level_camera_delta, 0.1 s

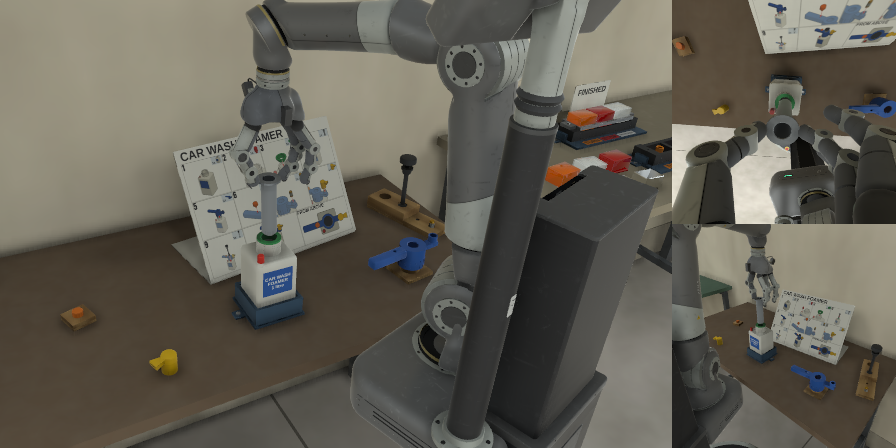R -89 589 1155, -1 100 -1, 85 2 53, 41, tips 0 -35 177, 30 60 178, 0 29 178, -30 60 178. Base. Camera 911, 3 52 86, 100 -6 0

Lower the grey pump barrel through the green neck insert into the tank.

R501508500499500500485t500507499i500500500m500489497r500500500 B500500500
